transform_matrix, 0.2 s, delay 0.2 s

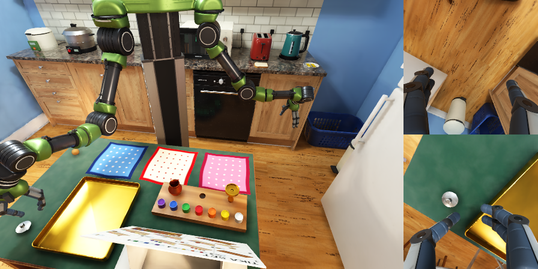R 557 -618 893, 0 1 -100, -30 95 1, 38, tips 0 -28 145, 12 26 147, -12 27 147. L 253 739 773, 0 0 -100, -100 0 0, 126, tips 0 75 145, 12 -74 147, -12 -74 147. Base. Camera 1105 -160 1534, -74 25 -63, 32 95 0
right matrix: -0.955 -0.297 -0.002 0.557 -0.297 0.955 0.009 -0.618 -0.001 0.009 -1.000 0.893; gripper: 0.038; thumb: 0.000 -0.028 0.145; index: 0.012 0.026 0.147; middle: -0.012 0.027 0.147
left matrix: 0.000 -1.000 -0.002 0.253 -1.000 0.000 -0.002 0.739 0.002 0.002 -1.000 0.773; gripper: 0.126; thumb: 0.000 0.075 0.145; index: 0.012 -0.074 0.147; middle: -0.012 -0.074 0.147
base: 0.000 0.000 0.000

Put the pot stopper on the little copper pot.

right matrix: -0.973 -0.230 0.003 0.558 -0.230 0.973 -0.002 -0.669 -0.002 -0.003 -1.000 0.871; index: 0.012 0.027 0.147
left matrix: 0.000 -1.000 -0.003 0.253 -1.000 0.000 -0.002 0.740 0.002 0.003 -1.000 0.773
